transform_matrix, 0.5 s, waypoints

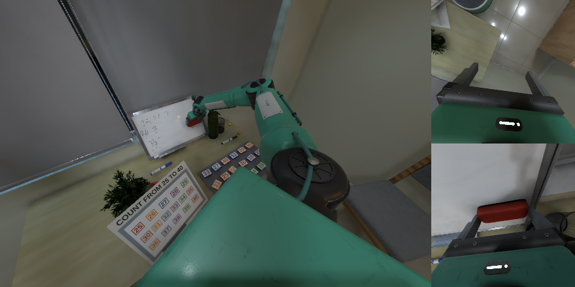R 738 -594 882, 48 -13 -87, -25 -97 0, 107. L 503 497 1304, 0 0 -100, 0 100 0, 110. Base. Head -50 45. Camera 105 -62 1484, 45 -54 -71, -77 -64 0
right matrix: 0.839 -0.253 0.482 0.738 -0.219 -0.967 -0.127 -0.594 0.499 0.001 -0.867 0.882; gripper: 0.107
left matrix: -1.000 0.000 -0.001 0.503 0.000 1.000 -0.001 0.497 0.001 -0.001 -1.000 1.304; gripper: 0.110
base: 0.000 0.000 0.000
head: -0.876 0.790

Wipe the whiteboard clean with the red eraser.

right matrix: 0.841 -0.259 0.475 0.711 -0.222 -0.966 -0.132 -0.571 0.493 0.006 -0.870 0.827; gripper: 0.090
left matrix: -1.000 0.000 -0.001 0.504 0.000 1.000 -0.001 0.497 0.001 -0.001 -1.000 1.304
